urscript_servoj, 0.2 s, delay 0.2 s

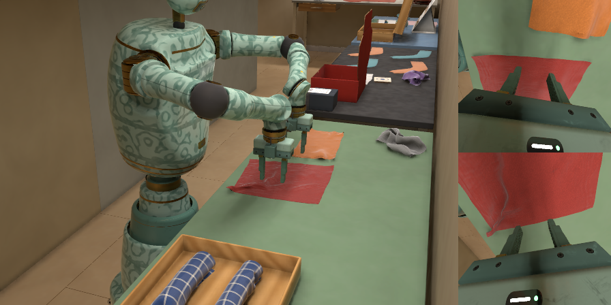R joints 101 35 -109 111 -121 86 -39, 443 -143 864, 0 0 -100, 100 0 0, 52. L joints 98 29 -106 107 110 -88 13, 447 103 864, 0 0 -100, 100 -3 0, 53. Torso joints 287. Base. Camera 805 -1503 1512, -32 87 -38, 94 34 0
servoj([1.7605, 0.6181, -1.9098, 1.9345, -2.1053, 1.5034, -0.6769]) # right
rq_move(133) # right
servoj([1.7179, 0.5106, -1.8508, 1.8673, 1.9264, -1.5421, 0.2258]) # left
rq_move(133) # left
set_torso([0.287])
set_base([0.000, 0.000, 0.0000])

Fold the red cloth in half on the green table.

servoj([1.7480, 0.6176, -1.9144, 1.9308, -2.1128, 1.4935, -0.6772]) # right
servoj([1.7034, 0.5104, -1.8546, 1.8651, 1.9045, -1.5321, 0.2247]) # left
set_base([0.000, 0.000, 0.0002])
